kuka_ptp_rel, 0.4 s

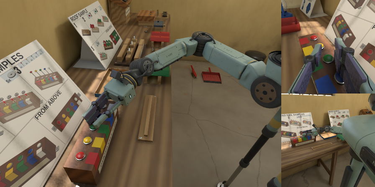R joints 41 94 -88 113 -55 17 -32, 706 355 110, 16 96 -25, 99 -17 0, 25. Torso joints 576. Base. Camera 438 604 479, 34 -71 -62, -90 -44 1

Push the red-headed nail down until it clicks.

PTP_REL {A1 -1.03, A2 8.32, A3 1.08, A4 -1.74, A5 2.25, A6 4.40, A7 4.86}
